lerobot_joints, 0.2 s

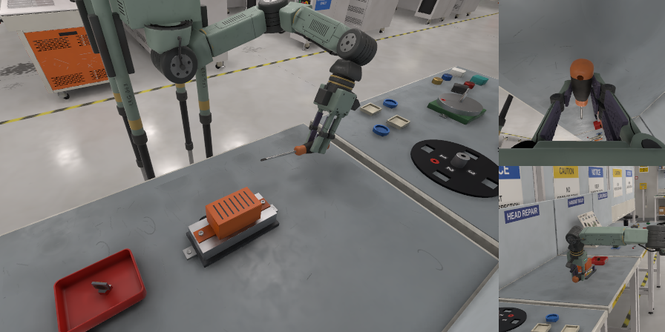R joints -91 106 88 102 50 77 -84, 650 203 85, 13 -43 -89, 96 -18 23, 32. Torso joints 604. Base. Camera 1000 -266 499, -60 44 -67, 56 83 4
{"j1.pos": -90.5, "j2.pos": 106.1, "j3.pos": 88.0, "j4.pos": 101.6, "j5.pos": 49.7, "j6.pos": 76.6, "j7.pos": -84.5, "grip.pos": 26, "t1.pos": 604.3, "forward.pos": 0.0, "left.pos": 0.0, "turn_left.pos": 0.0}

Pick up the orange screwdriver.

{"j1.pos": -91.6, "j2.pos": 99.7, "j3.pos": 80.1, "j4.pos": 105.2, "j5.pos": 48.0, "j6.pos": 74.9, "j7.pos": -70.3, "grip.pos": 0, "t1.pos": 604.4, "forward.pos": 0.1, "left.pos": 0.0, "turn_left.pos": 0.0}
